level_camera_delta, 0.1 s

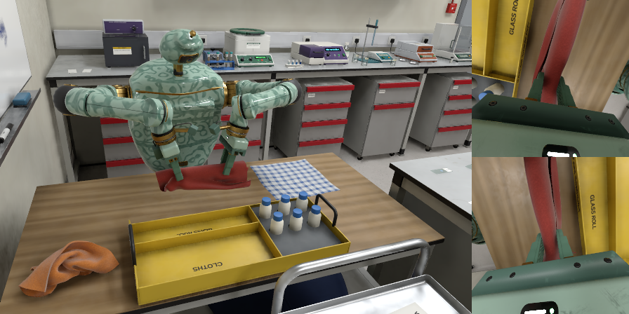R -153 528 934, 24 97 10, 35 0 -94, 25. L -10 529 981, -24 97 -9, -37 -1 93, 25. Base. Camera 1462, 2 44 90, 100 -5 0

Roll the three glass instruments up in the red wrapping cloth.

R500500501500499500497 L499499500499500500497 B503498500
